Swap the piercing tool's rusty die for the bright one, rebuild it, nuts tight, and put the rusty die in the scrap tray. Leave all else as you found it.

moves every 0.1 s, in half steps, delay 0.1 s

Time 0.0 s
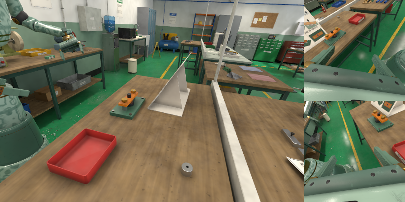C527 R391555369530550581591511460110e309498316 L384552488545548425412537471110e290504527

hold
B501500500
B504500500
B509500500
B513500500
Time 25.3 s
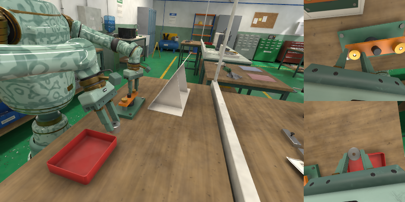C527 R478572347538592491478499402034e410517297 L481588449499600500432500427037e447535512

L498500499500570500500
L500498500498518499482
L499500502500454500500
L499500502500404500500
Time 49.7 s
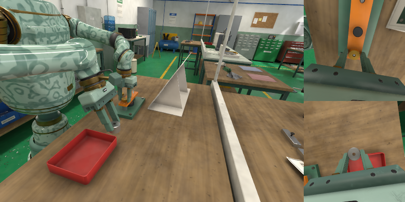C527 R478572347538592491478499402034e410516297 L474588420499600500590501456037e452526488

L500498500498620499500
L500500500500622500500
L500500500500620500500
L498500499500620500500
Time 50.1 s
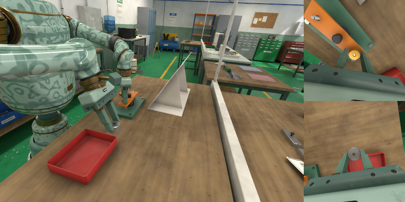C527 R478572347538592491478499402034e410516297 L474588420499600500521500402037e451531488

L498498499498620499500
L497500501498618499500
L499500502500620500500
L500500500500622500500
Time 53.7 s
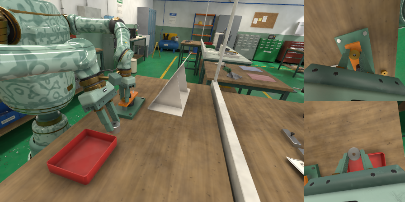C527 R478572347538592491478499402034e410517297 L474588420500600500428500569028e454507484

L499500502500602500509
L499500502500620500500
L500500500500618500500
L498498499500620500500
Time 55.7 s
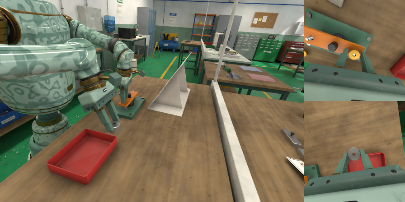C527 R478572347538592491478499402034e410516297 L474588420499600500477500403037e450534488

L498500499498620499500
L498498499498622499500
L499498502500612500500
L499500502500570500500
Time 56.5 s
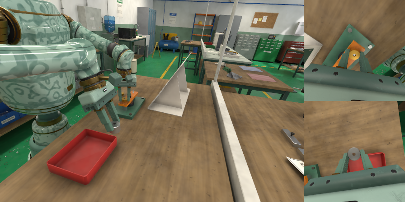C527 R478572347538592491478499402034e410517297 L473588420499600500404499473028e448539487

L500498500500378500500
L500498500500380500500
L500498500501380498500
L500498500501378498500
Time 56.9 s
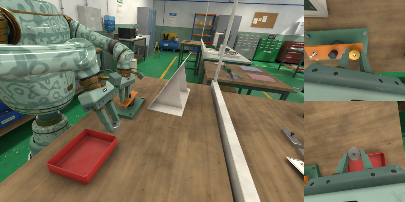C527 R478572347538592491478499402034e410517297 L473588420499600500459500409028e450535488

L500498500500380500500
L499498502500382500500
L499498502502380501500
L499498502502380501500
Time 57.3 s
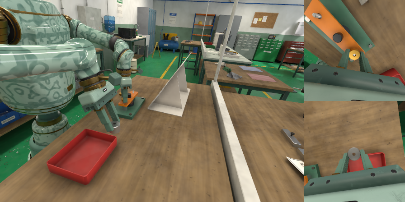C527 R478572347538592491478499402034e410517297 L473588420500600500546500411028e452530489

L499498502500380500500
L499498502502380501500e504480498
L499498502502380501500
L499498502500380500500
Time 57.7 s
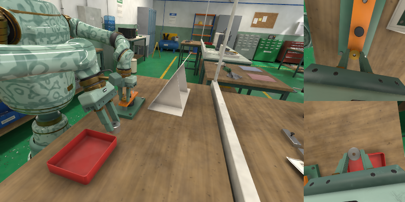C527 R478572347538592491478499402034e410517297 L474588420500600500598500481028e453524489

L499498502502382501500
L499498502502380501500
L499498502500380500500
L499498502500380500500
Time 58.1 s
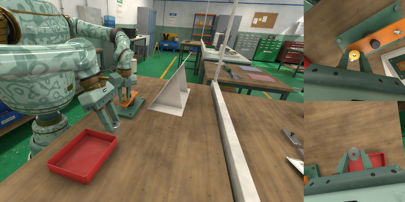C527 R478572347538592491478499402034e410517297 L474588420500600500576500565028e454519488

L499498502500382500500
L499500502500380500500
L499500502502378501500
L499500502502378501500
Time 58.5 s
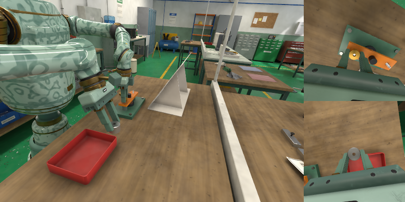C527 R478572347538592491478499402034e410517297 L474588420500600500497500600028e454513487

L499500502501388498500
L499500502501430498500
L499500502502484501510
L499500502500546500509
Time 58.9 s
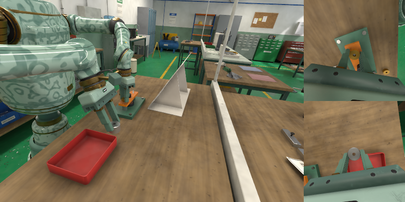C527 R478572347538592491478499402034e410517297 L474588420500600500429500571028e454507485

L499498502500596500500
L499498502500618500500
L500498500500620500500
L500500500500618500500
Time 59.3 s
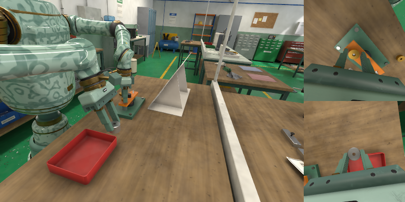C527 R478572347538592491478499402034e410517297 L473588420499600500479500598037e454511486

L498500499500620500500
L498500499500620500500
L497500501500620500500
L499498502500620500500
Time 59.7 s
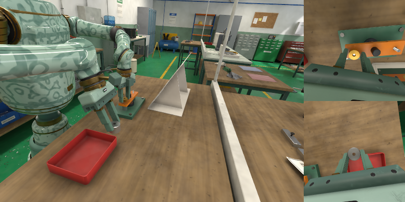C527 R478572347538592491478499402034e410517297 L474588420499600500563500578037e454518488

L500498500500620500500
L500500500500620500500
L500500500498620499500
L499500502498620499500
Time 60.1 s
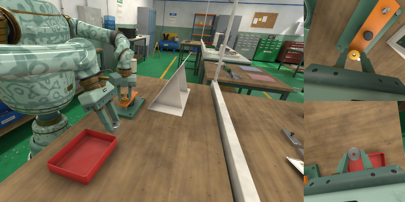C527 R478572347538592491478499402034e410517297 L474588420499600500600501499037e453524488

L497500501500620500500
L498498499500620500500
L498498499500620500500
L500500500500618500500
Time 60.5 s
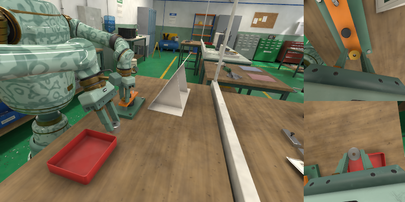C527 R478572347538592491478499402034e410517297 L474588420499600500561501421037e452529488

L500500500498620499500
L497500501498620499500
L499498502500618500500
L500498500500620500500
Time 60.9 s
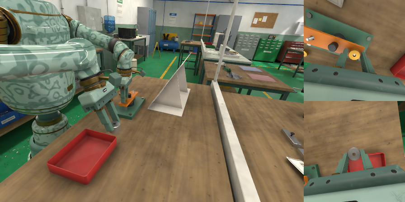C527 R478572347538592491478499402034e410517297 L474588420499600500477500403037e450534488

L498500499500620500500
L498500499498622499500
L498498499498612499500
L499500502500570500500
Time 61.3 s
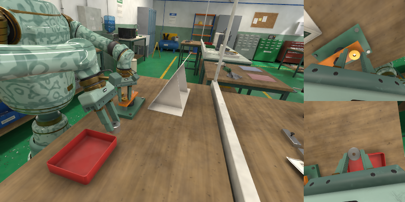C527 R478572347538592491478499402034e410517297 L474588420499600500410500457037e449538487

L499500502500526500500
L500500500500504500500
hold
hold
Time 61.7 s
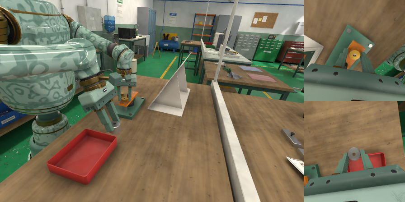C527 R478572347538592491478499402034e410517297 L474588420499600500401500488037e448540487

L497498501500450500482
L497498501500400500500e505488503
L499498502500382500500
L499498502500380500500
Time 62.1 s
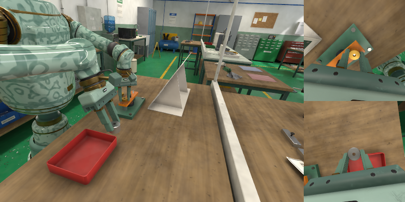C527 R478572347538592491478499402034e410516297 L474588420499600500411500454029e449538487

L499498502500380500500
L499498502500380500500
L499498502502380501500
L499498502502378501500
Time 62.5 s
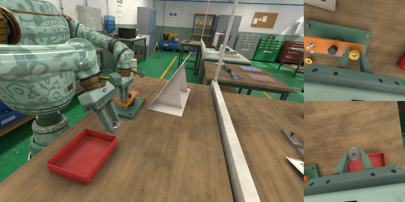C527 R478572347538592491478499402034e410516297 L474588420500600500481500402028e450534488

L499500502501378498500
L499500502503382499500
L499500502502380501500
L499500502500380500500e505482499
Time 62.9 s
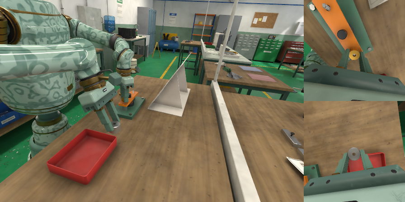C527 R478572347538592491478499402034e410516297 L474588420500600500565500424028e452528489

L499500502502380501500
L499500502502380501500
L499500502500378500500
L499500502500380500500
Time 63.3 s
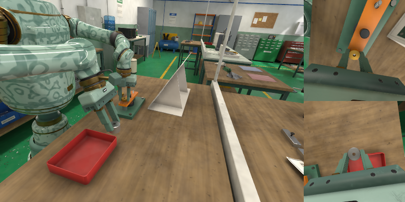C527 R478572347538592491478499402034e410517297 L474587420500600500600500503028e453523488

L499500502500382500500
L499500502500378500500
L499500502502378501500
L499500502500380500500
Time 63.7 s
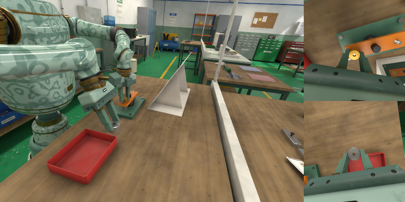C527 R478572347538592491478499402034e410517297 L473587420500600500559500580028e454517488

L499500502500380500500
L501500503500378500500
L501500503500378500500
L501500503502390501500
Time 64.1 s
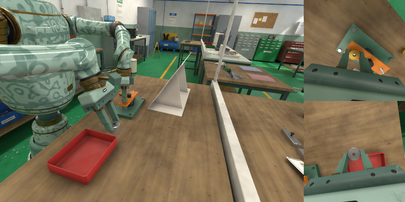C527 R478572347538592491478499402034e410517297 L473587420500600500473500596028e454510486

L501500503503430499500
L501500503501482498510
L501500503500546500509
L499498502500596500500
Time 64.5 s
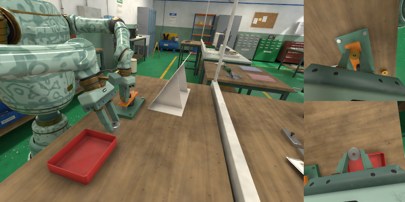C527 R478572347538592491478499402034e410517297 L474587420500600500429500571039e454507485

L497498501500618500500
L498500499500622500500
L500500500500622500500
L498500499500618500500
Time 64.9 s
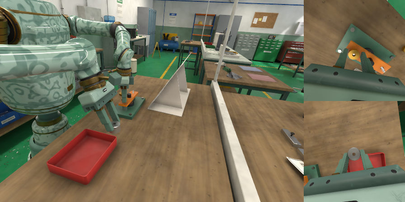C527 R478572347538592491478499402034e410517297 L474587420500600500501500600037e454513487

L498500499500620500500
L498500499500620500500
L499498502500620500500
L499498502500622500500
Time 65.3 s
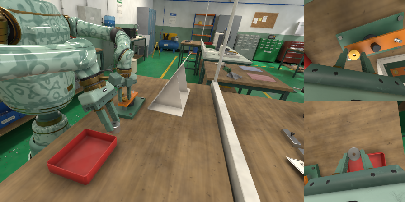C527 R478572347538592491478499402034e410517297 L474587420499600500571501570037e454519488

L499500502500620500500
L500500500498620499500
L500500500498620499500
L497500501500618500500
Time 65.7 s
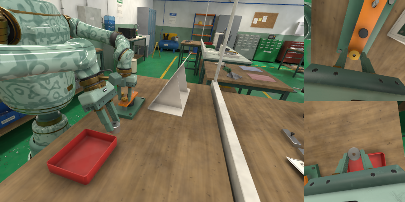C527 R478572347538592491478499402034e410517297 L474587420499600500597501476037e453525489

L498498499500618500500
L498498499498620499500
L500500500498622499500
L499500502500620500500
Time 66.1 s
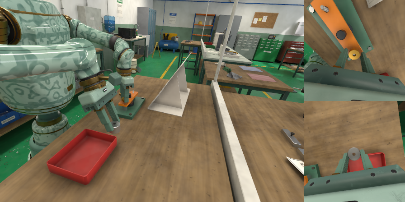C527 R478572347538592491478499402034e410517297 L474587420499600500542500409037e452530488

L498500499500618500500
L498498499498620499500
L500498500498620499500
L499500502498622499500
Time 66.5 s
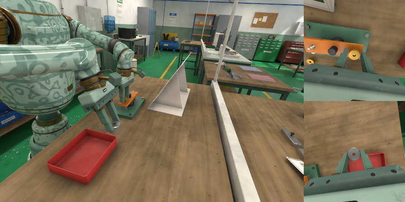C527 R478572347538592491478499402034e410517297 L474587420499600500456500410037e450535488

L499500502500620500500
L498500499500612500500
L498498499500570500500
L499500502500518500482
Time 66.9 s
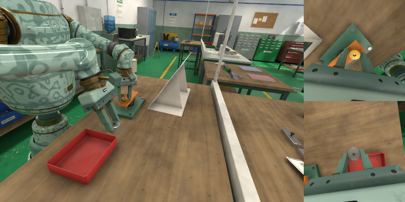C527 R478572347538592491478499402034e410517297 L474587420499600500403499476037e448539487

L499498502500454500500e501498503
L500500500501404498500
L500500500501384498500
L499500502500382500500
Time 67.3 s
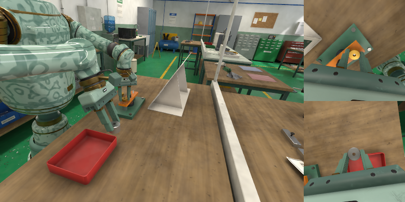C527 R478572347538592491478499402034e410517297 L474587420499600500412500453029e449539487

L499500502500378500500
L499500502500380500500
L499500502500380500500
L499500502502380501500
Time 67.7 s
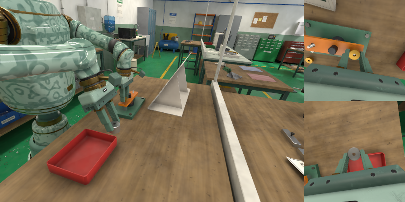C527 R478572347538592491478499402034e410517297 L474587420500600500481500402029e451533488

L499500502502380501500
L499500502501378498500e505482499
L499500502503380499500
L499500502502380501500
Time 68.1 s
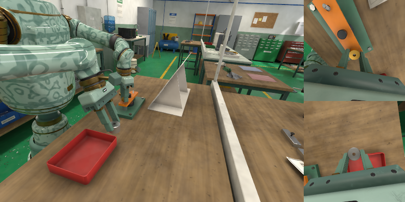C527 R478572347538592491478499402034e410517297 L474587420500600500565500424029e452529489

L499500502500380500500
L499500502500380500500
L499500502500382500500
L499500502500380500500
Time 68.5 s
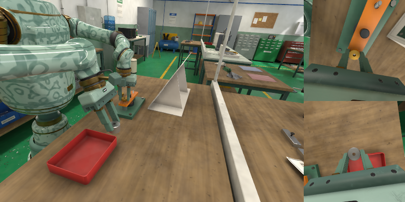C527 R478572347538592491478499402034e410517297 L474587420500600500600500504029e453523489

L499500502502380501500
L499500502502380501500
L499498502500382500500
L499498502500378500500
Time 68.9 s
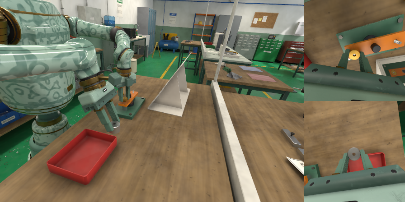C527 R478572347538592491478499402034e410517297 L473587420499600500560500580029e454517488

L500496500500378500500
L499494502501382498500
L499494502501380498500
L501494503500388500500
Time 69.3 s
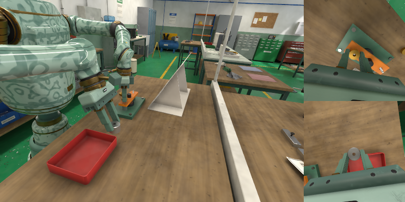C527 R478572347538592491478499402034e410517297 L473587420500600500474500597029e454510486

L501496503500430500500
hold
hold
hold
